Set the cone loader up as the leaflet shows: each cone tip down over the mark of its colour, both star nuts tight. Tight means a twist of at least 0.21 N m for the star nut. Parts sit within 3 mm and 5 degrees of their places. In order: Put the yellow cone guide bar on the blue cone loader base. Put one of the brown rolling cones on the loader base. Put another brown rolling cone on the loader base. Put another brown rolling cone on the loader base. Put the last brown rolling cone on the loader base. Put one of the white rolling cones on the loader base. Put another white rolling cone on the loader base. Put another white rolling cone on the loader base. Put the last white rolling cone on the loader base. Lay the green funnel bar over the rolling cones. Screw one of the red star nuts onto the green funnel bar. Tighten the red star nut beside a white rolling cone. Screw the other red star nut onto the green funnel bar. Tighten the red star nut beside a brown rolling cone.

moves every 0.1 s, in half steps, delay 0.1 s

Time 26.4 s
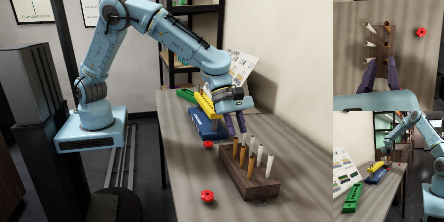C523 R545571371519583447406500466025e467488418

hold
hold
R499500501
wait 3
R504516502
R506534503
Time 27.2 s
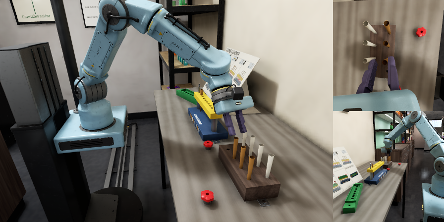C523 R545572372519583447406501467025e468488418

R508538503
R507528502
R503516500
hold
hold
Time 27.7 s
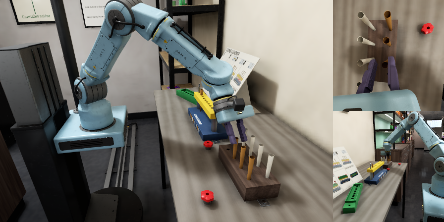C523 R546579372519583447406500466025e471491417

R501498501500500500485
hold
hold
hold
R500500500500500500497
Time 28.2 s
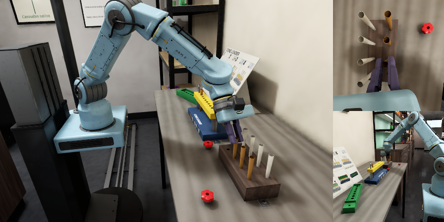C523 R546578372519583447406500466012e471491417

hold
hold
R500480500
R500454500
R500426500e473476506
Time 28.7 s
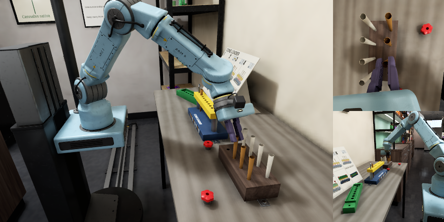C523 R546574372519583447406500466011e469489418

R498414504
R498408518
R497412541
R494426562
R491438579
